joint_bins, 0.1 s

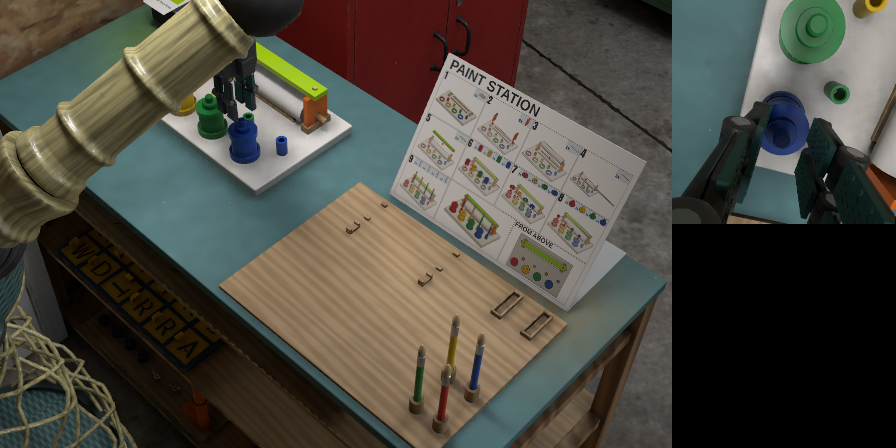R joints 126 19 44 110 -62 -52 -25, 668 -14 151, 0 0 -100, 100 6 0, 32. Torso joints 618. Base. Camera -153 -1259 1407, 44 51 -73, 76 -65 0

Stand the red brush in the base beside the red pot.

134 133 127 130 132 125 131 66 128 128 128 128
